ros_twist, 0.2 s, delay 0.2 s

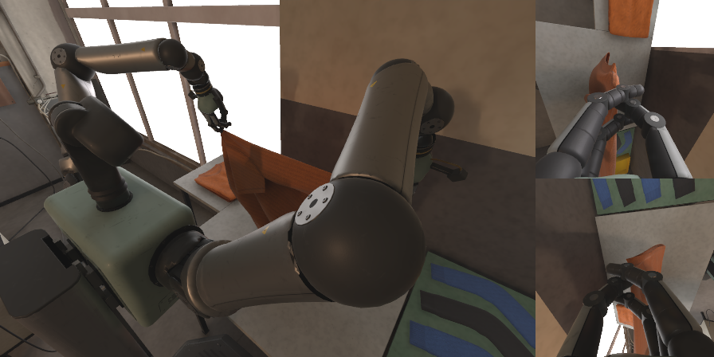R 481 -465 543, 36 1 -93, -93 6 -36, 0, tips 0 4 143, 23 -15 138, 0 15 151, -23 -15 138. L 519 156 543, 37 0 -93, 93 -6 37, 0, tips 0 -7 141, 23 15 138, 0 -19 152, -23 13 138. Base. Camera -70 -500 924, 64 50 -59, 59 -81 -4

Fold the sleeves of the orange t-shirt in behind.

right_twist: {linear: {x: 0.080, y: -0.003, z: -0.061}, angular: {x: 0.00, y: -0.02, z: 0.00}}
right_gripper: {position: 0.000}
right_thumb: {thumb_x: 0.000, thumb_y: 0.000, thumb_z: 0.000}
right_index: {index_x: 0.000, index_y: 0.000, index_z: 0.000}
right_middle: {middle_x: 0.000, middle_y: 0.000, middle_z: 0.000}
right_ring: {ring_x: 0.000, ring_y: 0.000, ring_z: 0.000}
left_twist: {linear: {x: 0.079, y: -0.004, z: -0.063}, angular: {x: 0.00, y: -0.03, z: 0.00}}
left_gripper: {position: 0.000}
left_thumb: {thumb_x: 0.000, thumb_y: 0.000, thumb_z: 0.000}
left_index: {index_x: 0.000, index_y: 0.000, index_z: 0.000}
left_middle: {middle_x: 0.000, middle_y: 0.000, middle_z: 0.000}
left_ring: {ring_x: 0.000, ring_y: 0.000, ring_z: 0.000}
cmd_vel: {linear: {x: 0.000, y: 0.000}, angular: {z: 0.00}}
